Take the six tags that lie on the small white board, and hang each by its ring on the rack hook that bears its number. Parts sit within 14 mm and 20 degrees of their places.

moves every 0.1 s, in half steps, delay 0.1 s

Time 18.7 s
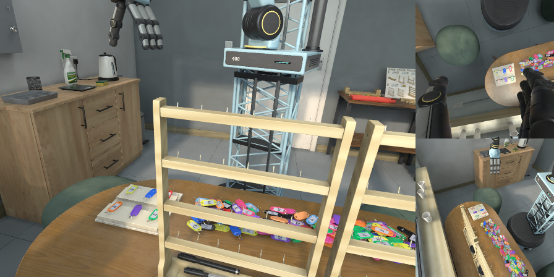C522 R438506470499600499585500447152t500408676i530590678m500590678r470590678e510371532

hold
Ri500503499r500503499
Ri500513494r500513494
Ri500520490r500520490
Ri500528482r500528482
Ri500522485r500522485
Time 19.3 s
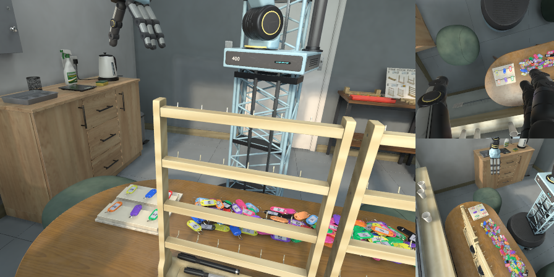C522 R438506470499600499585500447152t500408676i530609669m500590678r470609669e510371532

Ri500515489r500515489
Ri500507494r500507494
hold
Ri500501499r500501499
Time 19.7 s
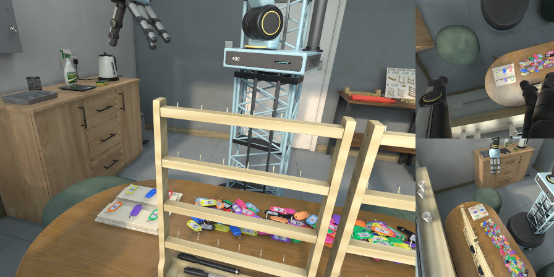C522 R438506470499600499585500447152t500407676i530622660m500590678r470622660e510371532

R500504497500504500500t500504500m500497500
R500510492500512500500t500507500m500493500
R500522483500524500500t500510500m500490500
R501536473500538500500t500511500m500490500
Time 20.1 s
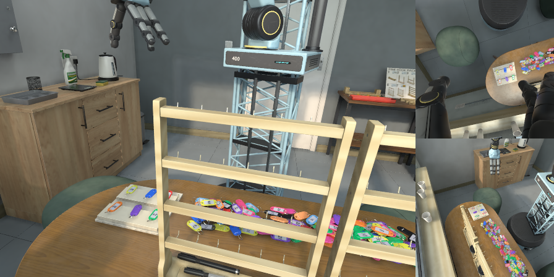C522 R438508469499600499579500439146t500414676i530623659m500583679r470623659e509372530

R500550462500552500500t500510499m500490499
R500558456500562500500t500508499m500489499
R500562453500566500500t500506499m500489499
R502562455500566500500t500506500m500490500
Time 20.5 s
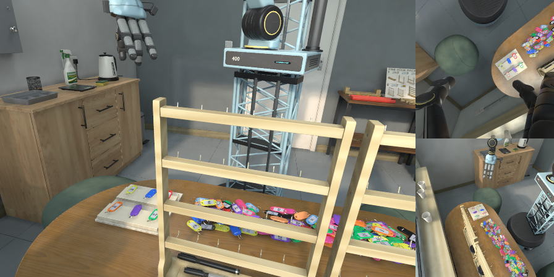C522 R437520460500600500546500411121t500425676i530623659m500569678r470623659e503378519

R500562453501566501500t500507500m500490500
R500562453501566501500t500508500m500489500
R502562452499566501500t500508500m500488500
R502562452499566501500t500509500m500488500
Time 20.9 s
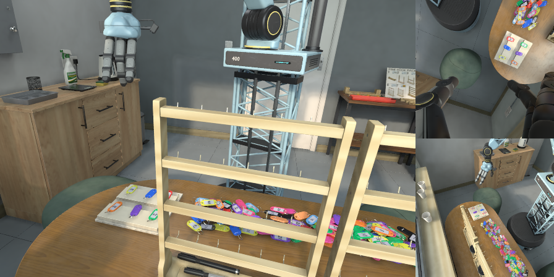C522 R437533450500600500497500400101t500432676i530623659m500557678r470623659e500385505

R500564450499566501500t500509500m500488498
R500566448500566500500t500509500m500488493
R500566445501566501500t500509500m500488488
R501566443500566503500t500509500m500489485
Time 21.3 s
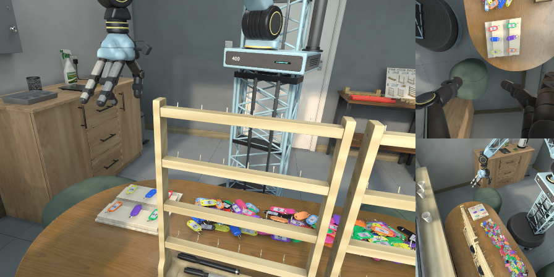C522 R437547438501600501449501414076t500441676i530623659m500541671r470623659e498396489

R503566439499566501500t500509500m500490489
R501568438499566501500t500509497m500490494
R500570436499566501500t500511492m500490498
R500570434500566503500t500511487m500494500
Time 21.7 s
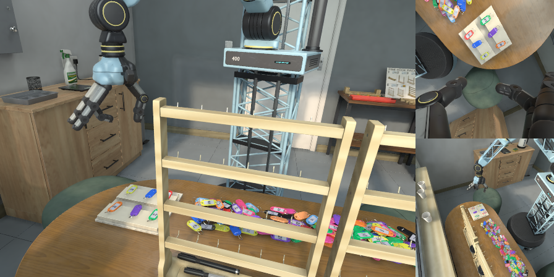C522 R437562425501600500414501449052t500453674i530623659m500528660r470623659e499409473

R500570434500566503500t500511484m500495499
R501572432499566501500t500510489m500498500
R501574435499566501500t500509494m500498500
R500576436499566501500t500507498
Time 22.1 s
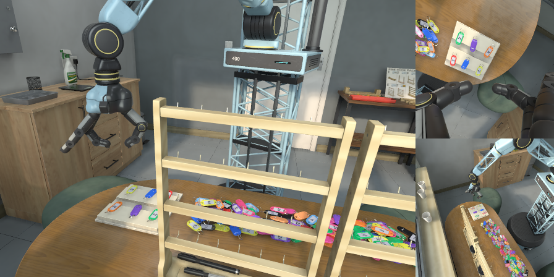C522 R437577410501600501400501497035t500466658i530623659m500524660r470623659e502427458

R502578449499558501500t500506500
R501578470499546501500t500505501
R500564486497532503500t500503500m500498499
R498544496497520503500t500505499i500499500m500494498r500499500
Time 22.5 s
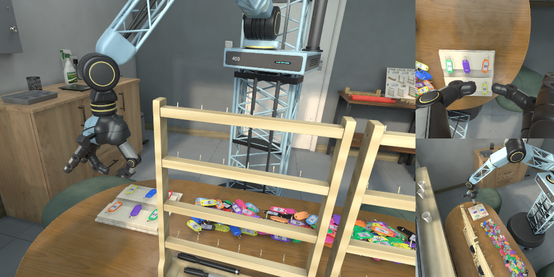C522 R437594402500600500406500534027t500472658i530623659m500523660r470623659e503443449

R500522500499510501500t500502500i500502498m500501500r500502498
Ri500504497r500504497
R500500500i500505496m500503501r500505496
hold
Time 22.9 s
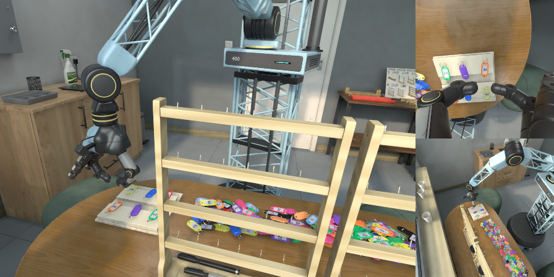C522 R437596402500600500407500537026t500474658i530624658m500523660r470624658e503445449

hold
R500506500
R500516500
R496532499
R494550497
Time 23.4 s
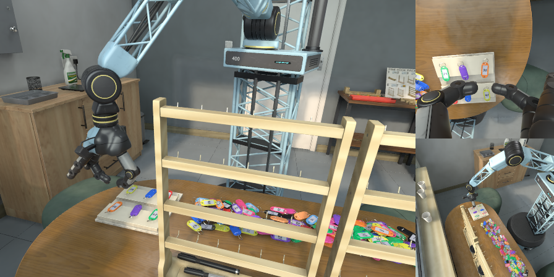C522 R437598402500600500407500537026t500474658i530625657m500523660r470624657e502448448

R494560497
R496560496
R496552499
R497540500
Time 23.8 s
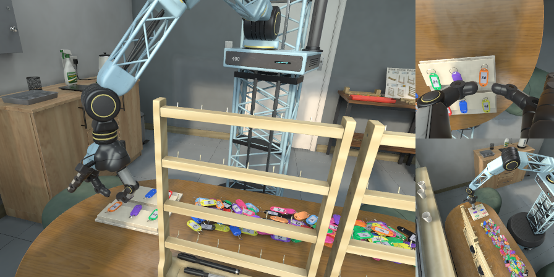C522 R436611401500600500407500537026t500474658i530625657m500523660r470624657e499459446

R499526499
R501516499
R500510500
hold
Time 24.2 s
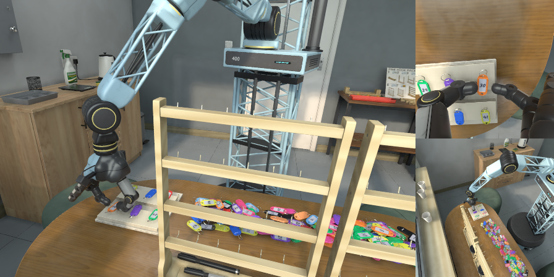C522 R435615401500600500407500537025t500474658i530625657m500523659r470625657e498462446

hold
R501506501t500502501m500499501
R501504501t500505501m500496501
hold
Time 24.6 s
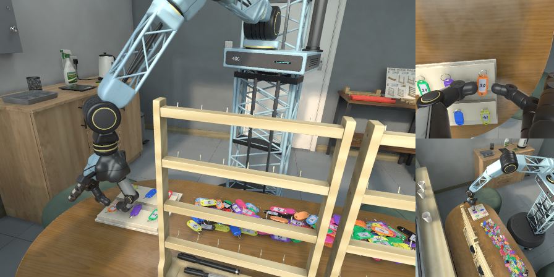C522 R435615401500600500407500537023t500476658i530625657m500522660r470625657e498461446

Rt500504500m500496500
Rt500503500m500495500
Rt500503500
hold
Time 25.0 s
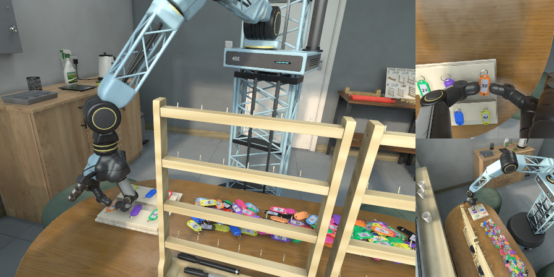C522 R435615401500600500407500537015t500479658i530625657m500518660r470625657e498461446

R501502501t500499499i500499501m500499499r500499501
R501492501t500501499i500496504m500496498r500496504
R503478500i500493506r500493506
R504452496500502503500t500503499i500492507m500496499r500492507
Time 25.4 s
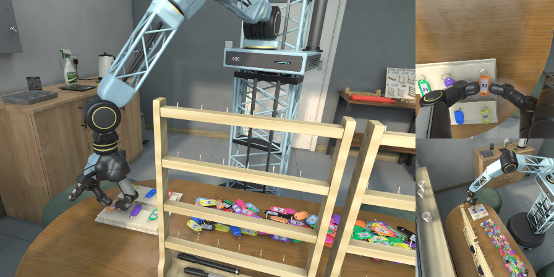C522 R436614401500600500407500537015t500479658i530621660m500517659r470621660e499460446

R508430494502506507500i500492506m500496499r500492506e544448492
R518414490503510514500i500492506r500492506e577436483
R528404482502514521500m500495498
R535398478501516525500i500494504r500494504
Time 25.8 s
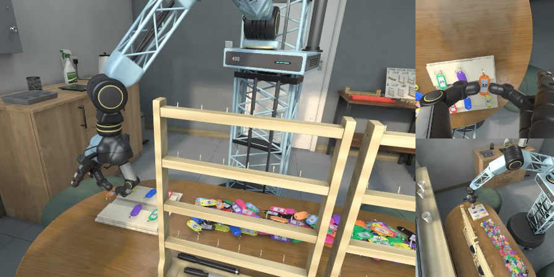C522 R439596399491600500410491543015t500479658i530612667m500517660r470612667e513446444

R539400479498514526500
R545404479492512523500
R552406478486512523500i500496502r500496502
R559410479479508522500
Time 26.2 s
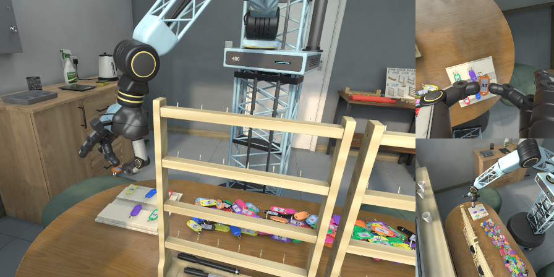C522 R448575394474596495418480553015t500479658i530607670m500517660r470607670e536430444

R566416477472504520500i500496502r500496502
R566418480468504519500i500496502r500496502
R567420479468504519500
R569420477469502518500i500496502r500496502
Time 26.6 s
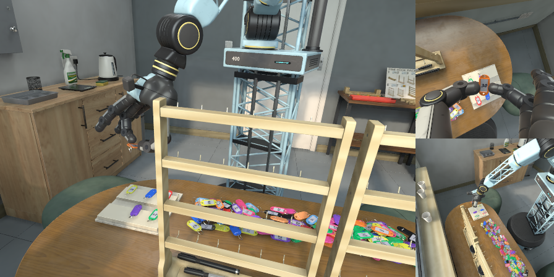C522 R462557389460588475422482560015t500479658i530603673m500517660r470603673e551411454

R569420477469498515500
R566420477472496512500
R565420479475492509500
R567422476478488506500
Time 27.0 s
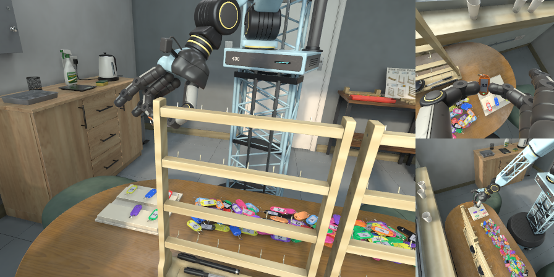C522 R477540384453577457422487561015t500479658i530600674m500517660r470600674e556396467

R563422477482482502500
R555428477487476496500e456444569
R547436473491472492500
R535452469494474492500
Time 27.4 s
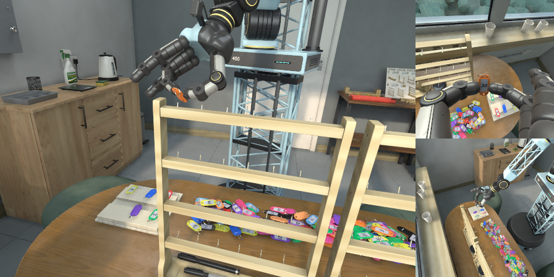C522 R489524379462572442413493549015t500479658i530600674m500517660r470600674e549384481

R515472464497476492500e429488531
R505488460500478492500
R499496460500480492500
R492498465498484493500
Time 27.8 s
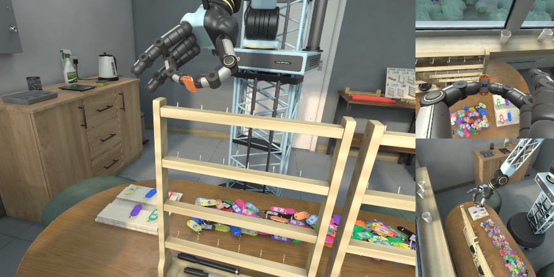C522 R492520371474573436406498535015t500479658i530600674m500517660r470600674e536383485

R489500473498486496500
R494502483
hold
hold
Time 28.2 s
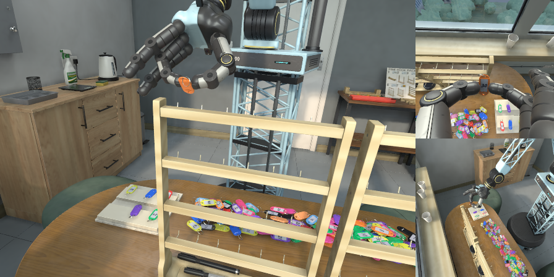C522 R491520367479573435404499530015t500479658i530600674m500517660r470600674e527385486

R499502501
hold
hold
R494504489
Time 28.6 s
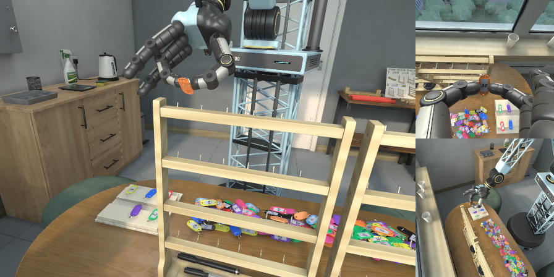C522 R491520367480573435404500530015t500479658i530600674m500517660r470600674e527385486

R490508476
R485512466
R485512464
R488514472
